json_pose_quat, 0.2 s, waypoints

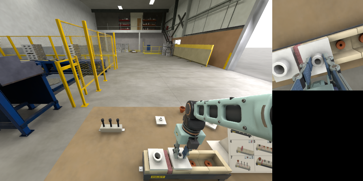R 269 -86 159, 0 1 -100, -2 -100 -1, 31. Base. Camera 12 135 654, 89 0 -46, 0 -100 0
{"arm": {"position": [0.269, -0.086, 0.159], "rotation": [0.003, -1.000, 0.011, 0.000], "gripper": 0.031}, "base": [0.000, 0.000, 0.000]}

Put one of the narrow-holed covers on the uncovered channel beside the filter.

{"arm": {"position": [0.269, -0.086, 0.156], "gripper": 0.019}}
